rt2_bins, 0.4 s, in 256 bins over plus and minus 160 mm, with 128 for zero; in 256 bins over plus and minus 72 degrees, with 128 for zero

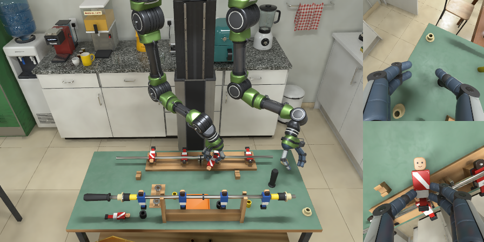R 392 85 954, -7 -4 -100, -40 -91 6, 22, tips 0 -21 144, 12 20 146, -12 16 146. L 470 471 986, 53 19 -83, 36 -93 2, 47, tips 0 33 145, 12 -31 146, -12 -31 147. Base. Camera 1413 -15 2022, -78 -4 -62, -2 100 -3

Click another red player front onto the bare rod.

0 98 200 130 130 125 146 240 128 128 128 128 128 128 128 128 128 128 128 128 128 128 128 160 128 128 128 128 128 128 128 128 128 128 128 128
